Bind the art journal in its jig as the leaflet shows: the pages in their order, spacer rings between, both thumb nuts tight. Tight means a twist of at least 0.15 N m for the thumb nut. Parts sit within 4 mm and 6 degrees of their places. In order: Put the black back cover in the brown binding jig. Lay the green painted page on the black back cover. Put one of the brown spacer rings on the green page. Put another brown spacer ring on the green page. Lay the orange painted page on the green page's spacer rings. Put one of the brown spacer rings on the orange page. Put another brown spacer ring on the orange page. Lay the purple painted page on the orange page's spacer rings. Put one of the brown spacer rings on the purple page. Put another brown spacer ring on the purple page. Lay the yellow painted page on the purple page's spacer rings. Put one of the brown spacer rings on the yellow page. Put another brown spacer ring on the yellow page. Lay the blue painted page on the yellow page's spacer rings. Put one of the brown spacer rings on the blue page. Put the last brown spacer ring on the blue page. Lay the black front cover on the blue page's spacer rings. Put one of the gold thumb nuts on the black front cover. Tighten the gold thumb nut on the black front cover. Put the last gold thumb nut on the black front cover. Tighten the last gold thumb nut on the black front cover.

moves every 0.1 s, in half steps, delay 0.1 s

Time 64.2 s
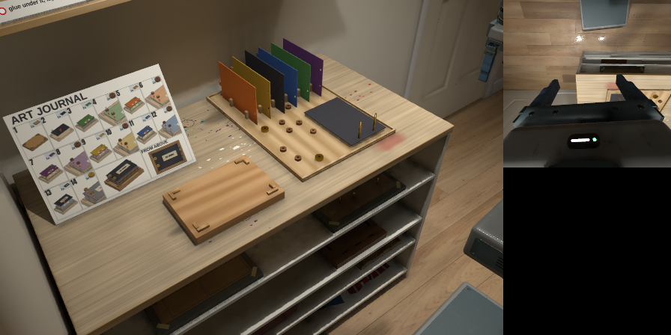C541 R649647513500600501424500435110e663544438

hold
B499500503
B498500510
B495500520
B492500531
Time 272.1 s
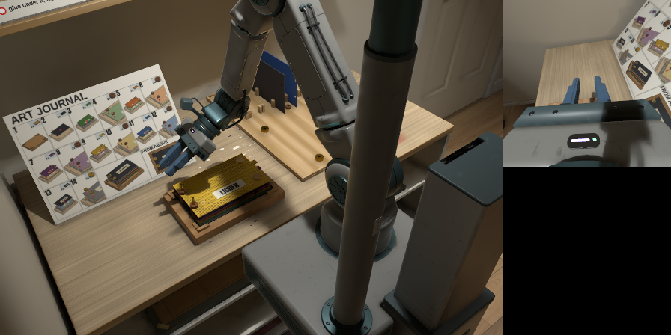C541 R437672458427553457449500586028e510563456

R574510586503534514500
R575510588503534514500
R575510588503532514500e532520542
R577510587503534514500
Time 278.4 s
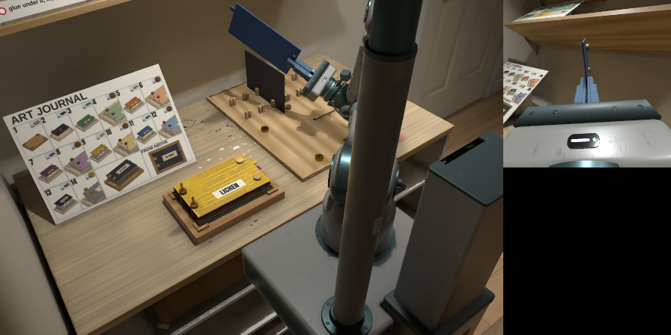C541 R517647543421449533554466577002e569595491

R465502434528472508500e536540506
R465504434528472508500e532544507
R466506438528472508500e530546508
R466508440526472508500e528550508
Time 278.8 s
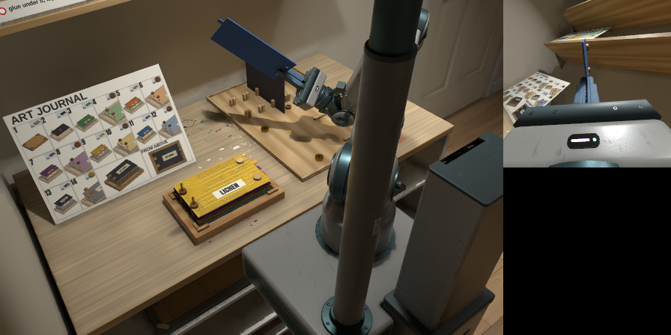C541 R510647531420441509542454578002e577603492

R464510440527472510500e525552509
R465512442529472510500e519556510
R467512446530474508500e516554509
R470512449528474508500e514554507
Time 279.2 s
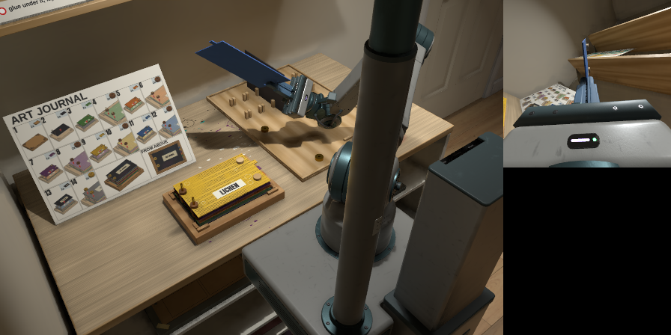C541 R503649518425437480530441575002e582614494

R471512451528476508500e506554509
R469514454529476510500e498556511
R472512455531476510500e485544514
R474512457531476510500
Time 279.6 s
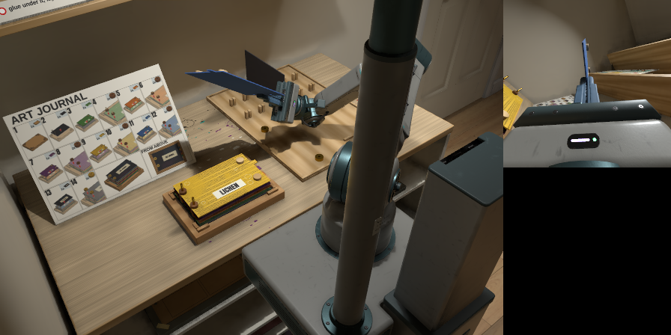C541 R497652508435439454521428566002e584625496

R472512459529476510500
R473514463529476510500
R476514464531478510500
R478514466530478508500
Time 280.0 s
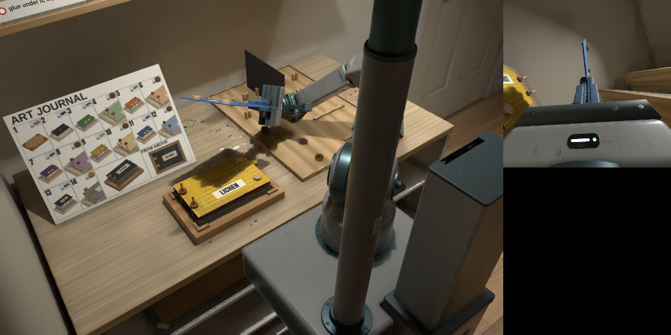C541 R490655498452450428516415549002e575629500

R480512467530478508500
R481512469530478508500
R481514471530478508500
R482514473530476508500
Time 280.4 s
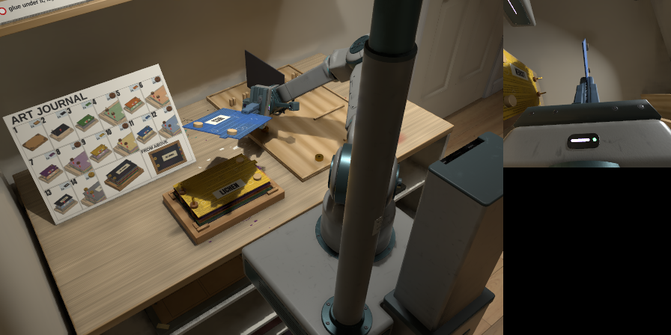C541 R487657492465463414515407534002e565627502

R482512475530476508500
R482512475528474508500
R482512475528474508500
R485512477528474506500
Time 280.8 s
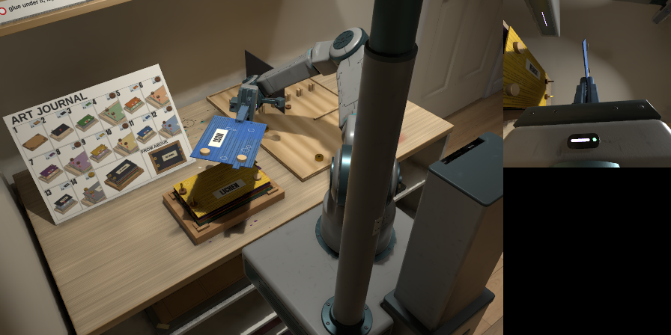C541 R483660487483483403516402515002e555624503

R485512479528474506500
R485512481528474506500
R485512481528472504500
R487512480528472504500
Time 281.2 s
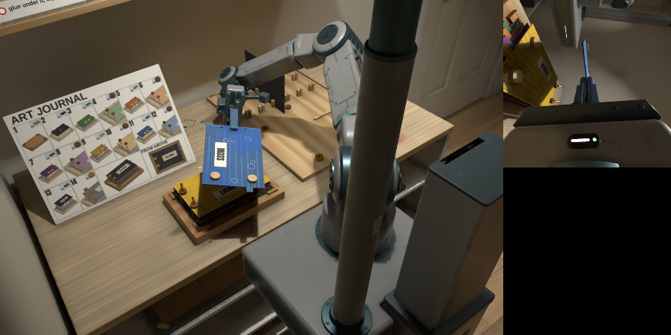C541 R479663482506506400520402495002e545619503

R485514481526472505500e446470489
R486512483523470503500
R486512483523468501500
R488512482520468500500
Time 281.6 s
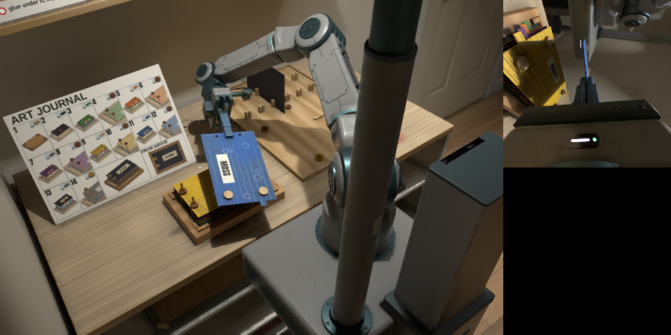C541 R476666478527524407524405482002e534614501

R488512482520466498500
R486510483518466498500
R486510483516464498500
R488512484514464497500
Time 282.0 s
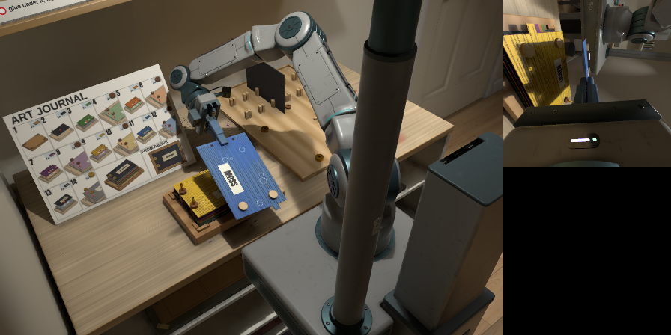C541 R473669474549536421529407475002e522610498

R488512484513464495500
R486510485513464493500e426476461
R486510483511462493500e414460443
R484508483509462494500e414458435
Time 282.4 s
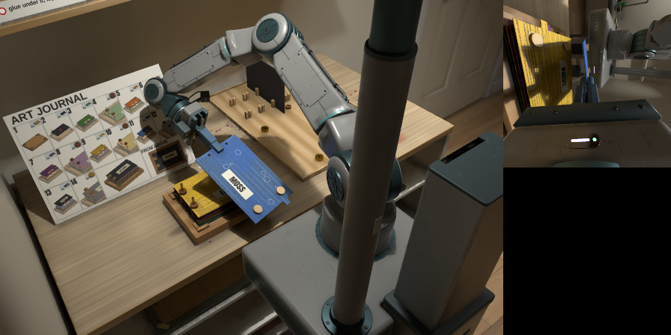C541 R471671471569541440532409475002e509608492

R486508485507466494500e423470439
R492504492503478497500e452482459
hold
hold
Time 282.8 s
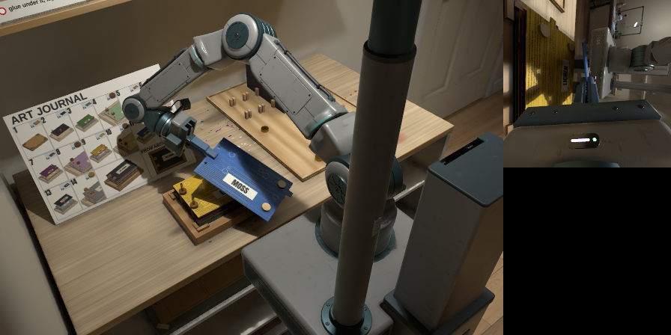C541 R468673468581540457534409478002e493601480

hold
R492504493503484495500e464492469
R487508487504470491500e433488437
R481510480504462489500e421490421
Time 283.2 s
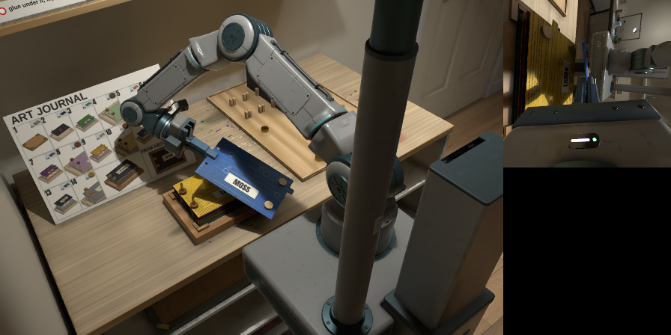C541 R468673468585539464534408479002e491601478

R484510483503462487500e426496418
R484508485503462487500e433500419
R482508484501462487500e439504421
R482510484499462486500e447510426
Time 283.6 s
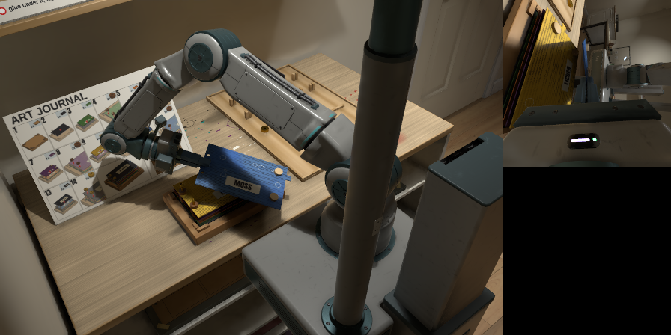C541 R464675464594532486531406485002e475599461

R482510484499464486500e454514430
R480510484499464486500e459516433
R480508484499462486500e466514438
R480510484499462486500e468516438
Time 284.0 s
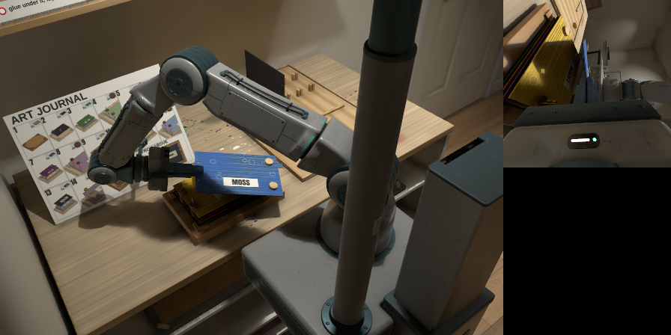C541 R460677461597523512524403493002e465602446

R480512484499464486500e469514427
R478510482497464486500e472512418
R478510482497464486500e475512415
R480508486497468488500e481510422
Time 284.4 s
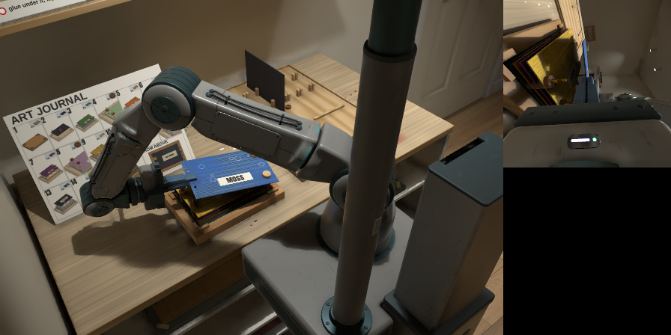C541 R456680457592513538514401500002e459605431

R483508489498474490500e488508435
R488504492499482494500e492506455
R495502495499490496500e495504470
R500500498500496498500
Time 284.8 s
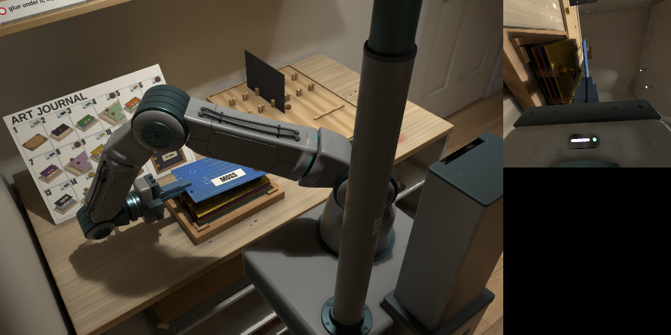C541 R452681455583508555507400504002e456607418

hold
hold
R500500500
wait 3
R500504500
R500510500502498500500e497508484
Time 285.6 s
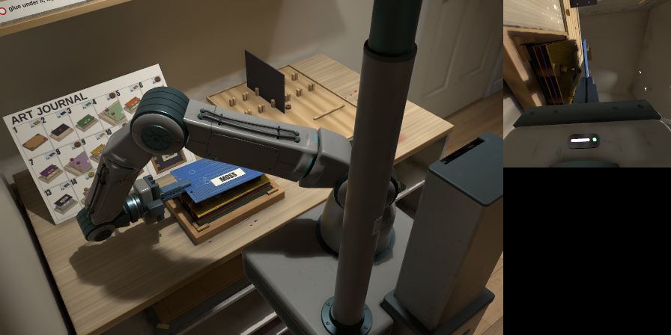C541 R452681455582507556506400504002e455607416

R500516500e495514477
R500518500e493518479
R500518502
R500516502500498498500
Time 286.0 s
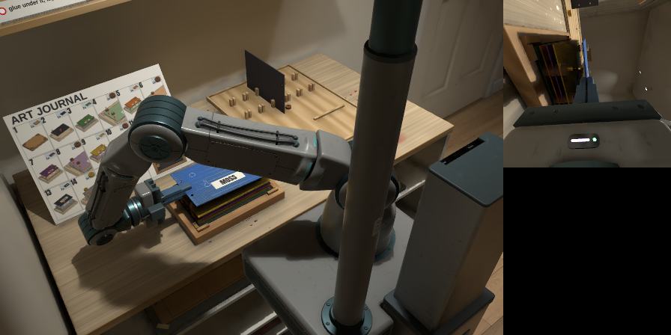C541 R452684454582507557506400503002e454609412

R500518500501498496500
R500520500505500495500
R500516500505500495500
R500510500
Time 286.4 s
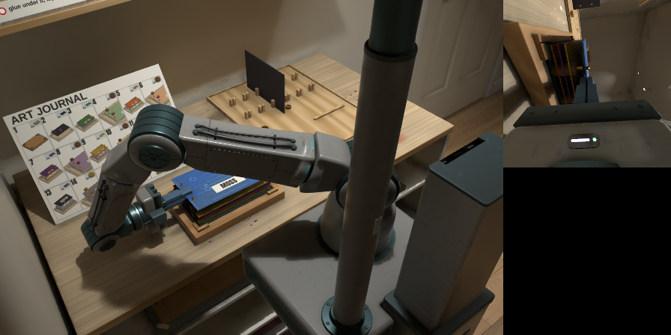C541 R451688455582504557503400502002e453614412

hold
hold
hold
R500500500500500500514
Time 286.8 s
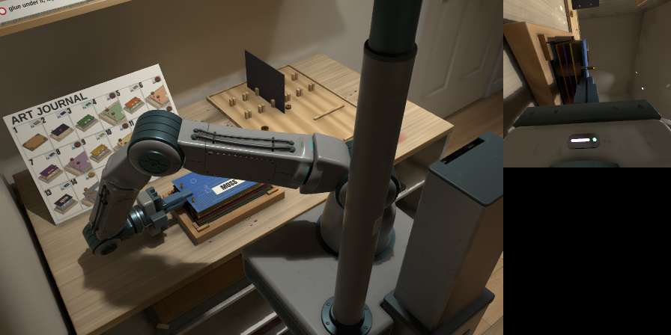C541 R452690455582502558502400501002e452616412

R500500500500500500507
hold
hold
R497500497
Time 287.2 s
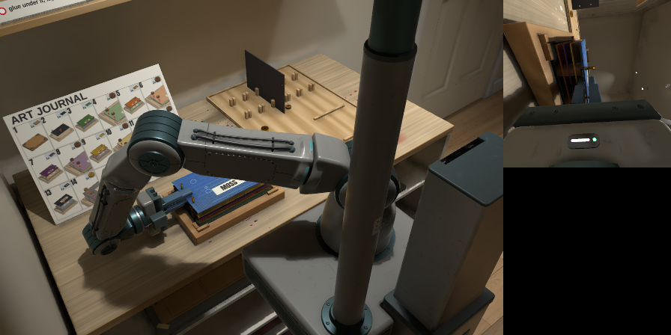C541 R451690455582502558502400501007e452616412

R490498492e497508486
R478500484e496516472
R466500475e494526462
R464500475e495528460
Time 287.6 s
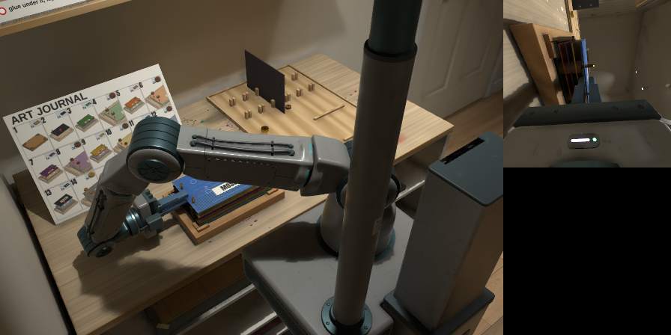C541 R448690452582502557502400501007e452618409

R471500482500500500500e497524468
R485496489502502500500
R497488495504504499500
R508472498508508498500e502492491
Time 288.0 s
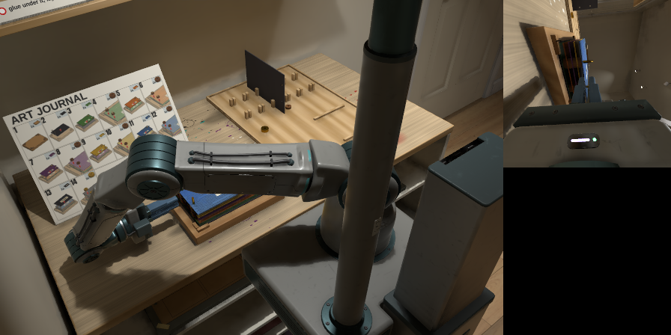C541 R443689449582502557502400501007e451622403

R516450497514514499500e505482478
R526432496518518500527e506474472
R539422500522524499500e510466473
R553424507526528498500e510468481
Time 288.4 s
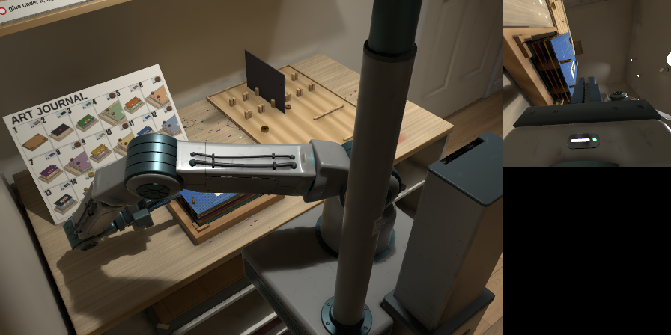C541 R446680448587497549501400491009e452619399

R564434512526528498500e510470488
R575448514526528498500e508472498
R582460517526530498500e506476509
R582474521526530498500e502484518
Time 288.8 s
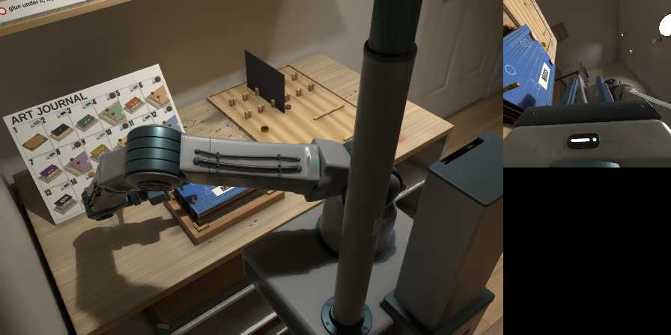C541 R462665450596488526496404471034e455611396

R583482522526530498500e499490525
R580490521526528496500e498498527
R576496520526528496500e497504531
R569498517526528496500e495510534
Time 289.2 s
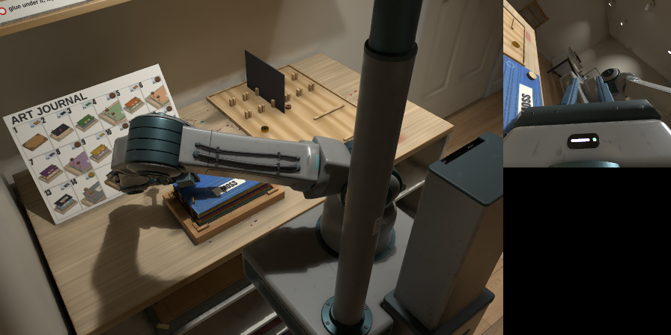C541 R477662454599484505487411457034e455609401

R566500518526528496500e494514536
R564504519526528496500e492520539
R559506518526528496500e493522543
R555508516525528494500e494526544
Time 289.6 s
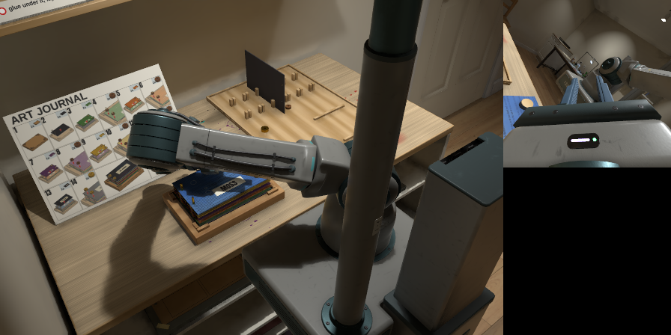C541 R493662459596482478472422443034e454612408

R553508517527528492500e495530550
R549508518527528492500e497528550
R547510518525526494500e500528553
R545510519525526494500e502526553
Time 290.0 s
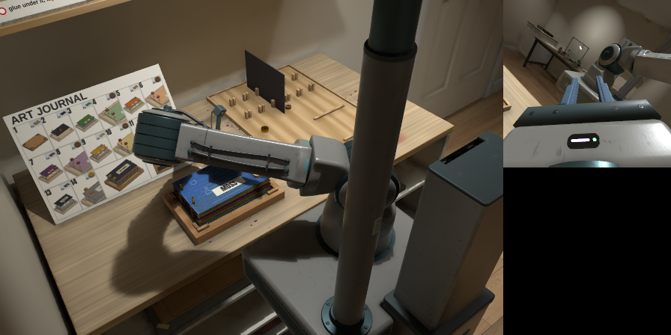C541 R504664462588484455456436437034e452618419

R544512521527526492500
R542512521527528492500
R540512522525528492500
R536512525525528492500
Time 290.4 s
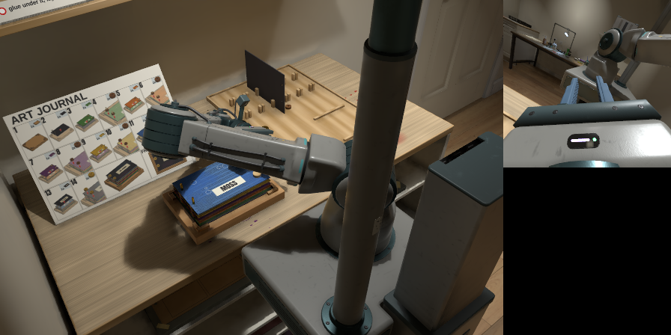C541 R513666467576490436440452437034e453624431

R535512527525528490500
R535512527525528490500
R533514529525528490500
R531514530523528491500
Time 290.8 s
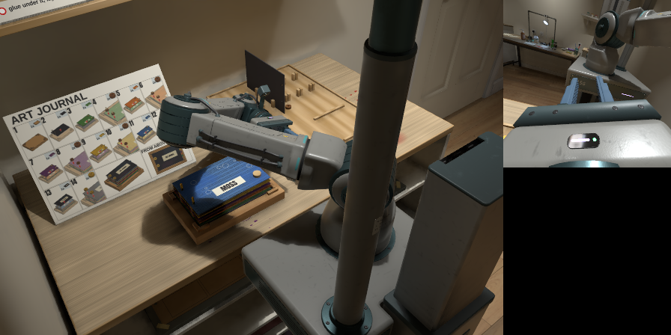C541 R521669472560499420424467443034e457628445

R530514532523528491500
R530514534523530491500e543494574
R529514539523530491500e557464582
R528514541522530489500e573440586
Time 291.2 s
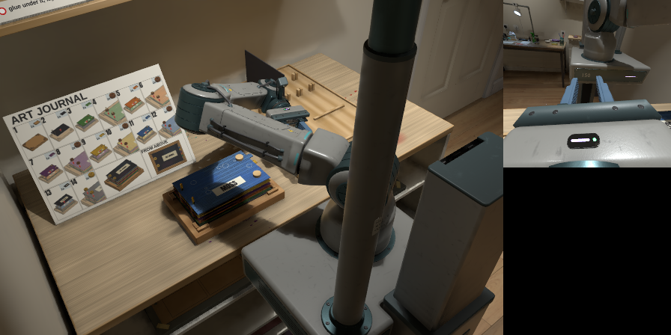C541 R527672480542509410411482457034e465630460

R526514543520530489500e585434586
R525516546520532489500e596436583
R523516550520532489500e603442575
R520514553518532490500e607448566
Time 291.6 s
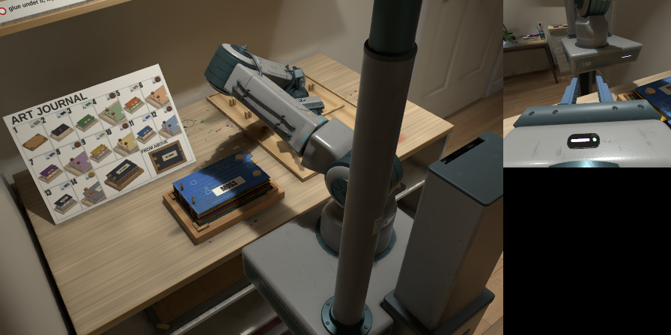C541 R532675489521520404403494477034e482618478

R518514553518534490500e609456558
R517516558518534490500e609466549
R516516562518534488500e606476542
R512514565516534488500e598486535
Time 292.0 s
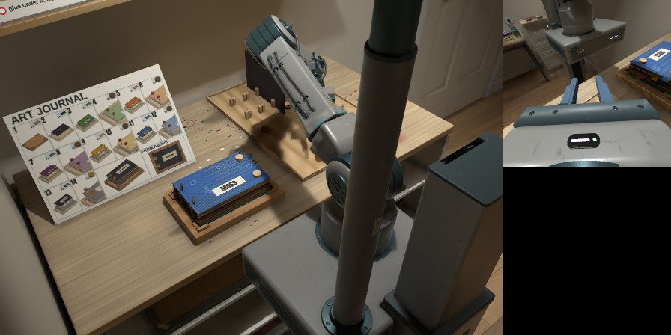C541 R536678501500532405400504501034e505609491

R510516565516534488500e589496529
R507518566516534488500e579504523
R503518569515534486500e568512520
R499518570515534486500e553520519
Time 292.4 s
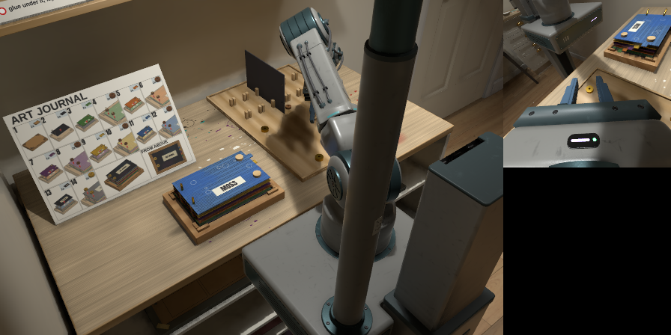C541 R538682516481543412404511527034e524608497

R495520571513534487500e552520513
R491520570513534487500e554518513
R489520568515532484500e541516509
R484520567515532484500e524516505
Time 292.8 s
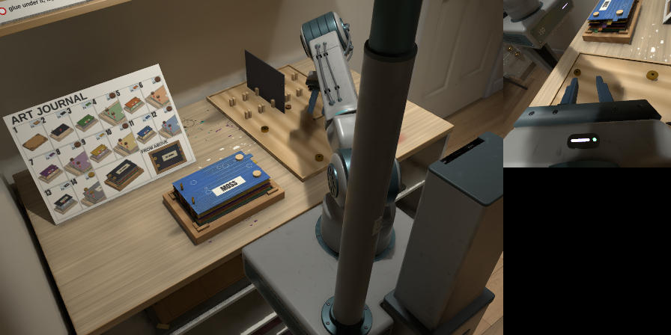C541 R537685529467553422414516548034e536612501

R479522564515532484500e510518506
R485518551513526487500
R491510525
hold
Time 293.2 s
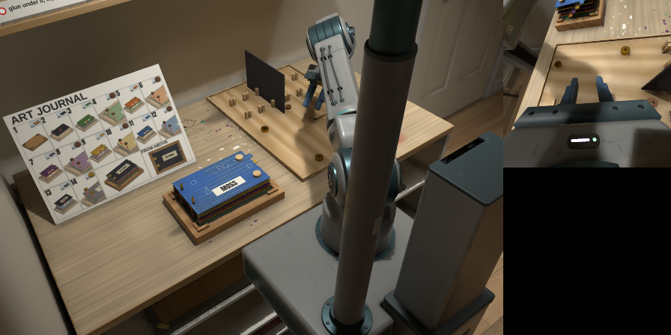C541 R534688543457565437429519568034e540615502

hold
hold
hold
R489508525507514494500
R480516549514528489500
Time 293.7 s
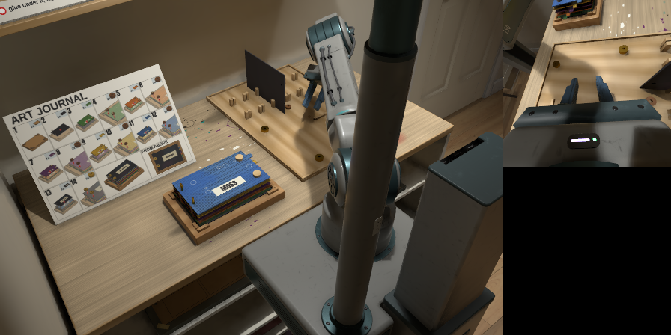C541 R534689543457565437429519568034e540615502

R474520559515532486500
R472520558517532486500
R469520556518534488500
R468518556520534487500
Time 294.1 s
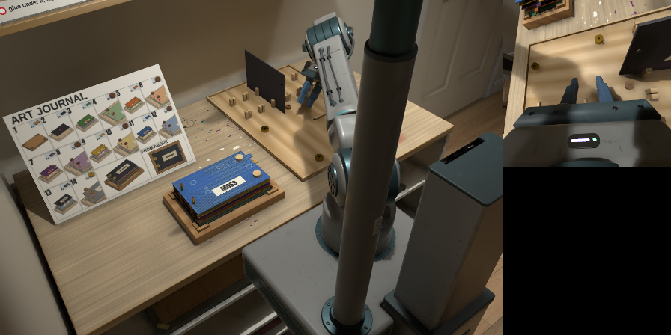C541 R530692553452573452444517581034e539615502

R467518554520532489500
R467516553520530489500
R473516543519528492500
R477512536515524495500
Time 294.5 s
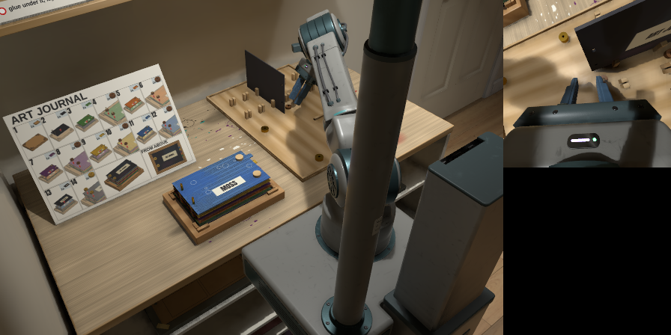C541 R522696566450583477469508595034e534612501

R485508526511516495500
R491504514507508496500
R495502505504504499500
hold
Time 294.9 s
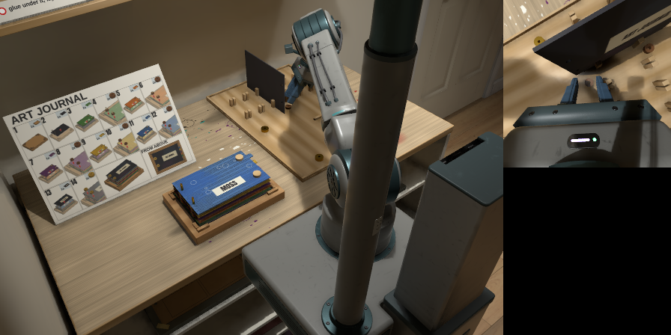C541 R519698571451586490481501598034e531610499

hold
hold
hold
R500506500
R498516500
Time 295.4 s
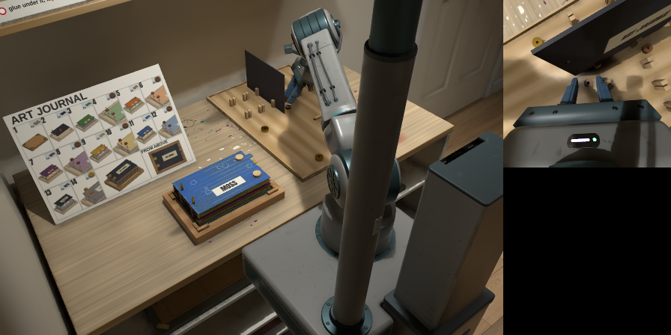C541 R518698572451587491482500598034e531609499

R496528501
R496534501
R498528500
R498516500
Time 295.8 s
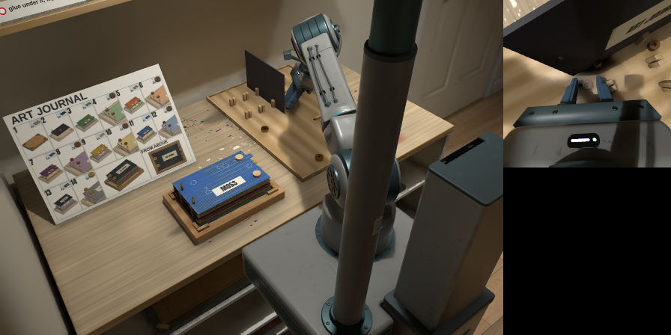C541 R518703572451587491482500598034e531613500

R500506500
hold
R500500500500500500466
hold
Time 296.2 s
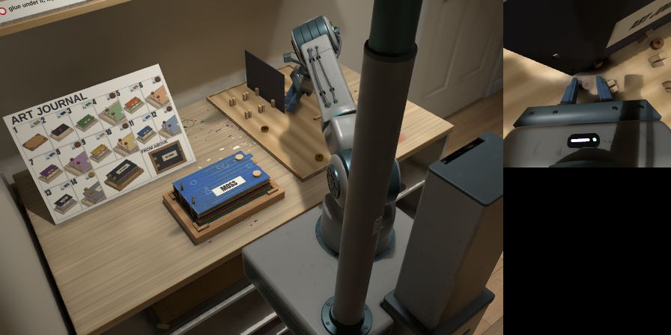C541 R518706572451587491482500598034e531614501

hold
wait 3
R500494500
R502484500e491492496
R505468495
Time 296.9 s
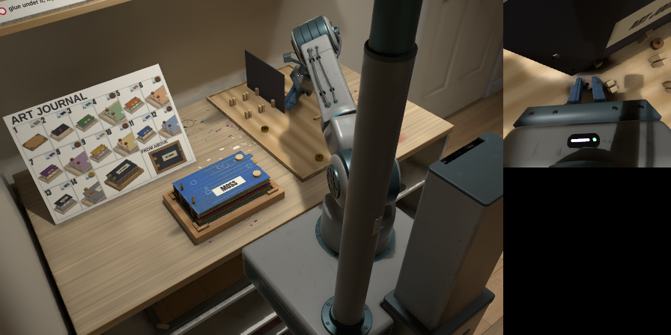C541 R518705572451587491482500598018e531614501

R507454486
R513446468
R517446449500498500500
R507456429
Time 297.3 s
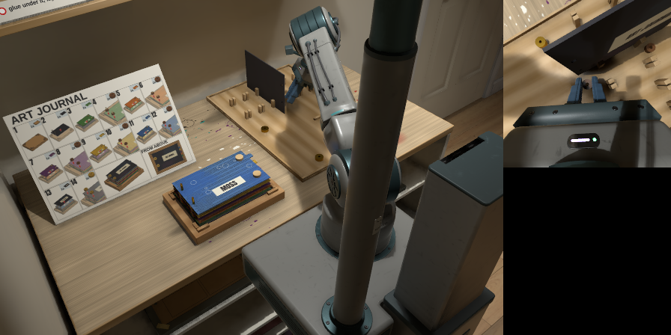C541 R519698570451587492482499598018e530606498

R491466414500496502500
R468476405500494502500
R452480404500492502500
R440486407500490500500
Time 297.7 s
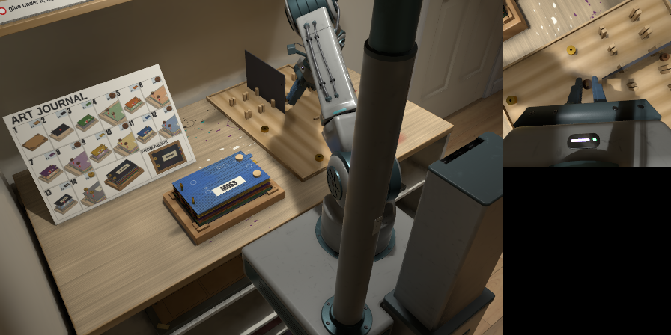C541 R518689552450586491480498598018e526588488

R434488408498488500500
R432490409496486501500e464460451
R431492411497486503500e465466453
R429494411497484503500
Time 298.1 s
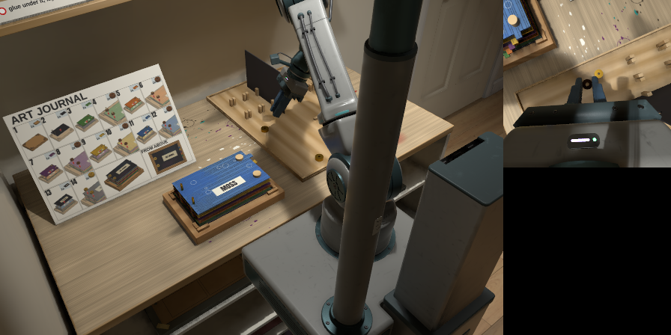C541 R505686532450586487472498596018e519576477

R431492411496484501500
R431492411496484501500
R429492413498486502500
R429492413498486502500
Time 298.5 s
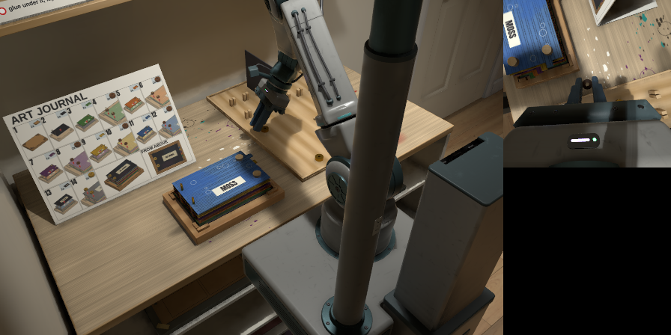C541 R490685513451585480462500592018e513569467

R429490413498488502500
R429490413498488502500
R429492413498488502500
R429492413497486505500
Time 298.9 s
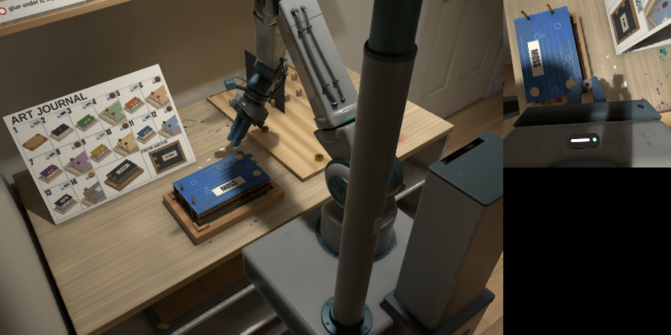C541 R474683495452584475453500588018e510564457

R429492413497484505500
R430492415497484503500
R432494417497484503500e476494464
R440494425499484504500e477496468
